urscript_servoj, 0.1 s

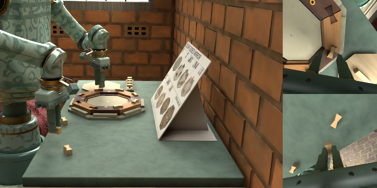R joints 71 78 -101 131 86 -81 -85, 295 -329 886, 0 0 -100, -23 -97 0, 13. L joints 34 36 -55 126 98 -137 -21, 323 156 890, 1 1 -100, -63 78 0, 37. Torso joints 376. Base. Camera 650 -1239 1284, -10 95 -29, 99 11 2
servoj([1.2452, 1.3592, -1.7556, 2.2809, 1.4979, -1.4096, -1.4841]) # right
rq_move(226) # right
servoj([0.5989, 0.6353, -0.9639, 2.2048, 1.7118, -2.3925, -0.3747]) # left
rq_move(170) # left
set_torso([0.376])
set_base([0.000, 0.000, 0.0000])

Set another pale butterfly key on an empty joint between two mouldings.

servoj([1.2674, 1.2408, -1.7419, 2.3056, 1.5324, -1.5015, -1.3176]) # right
rq_move(255) # right
servoj([0.5630, 0.7177, -0.9174, 2.2464, 1.7015, -2.3390, -0.2790]) # left
set_base([0.000, 0.000, -0.0001])
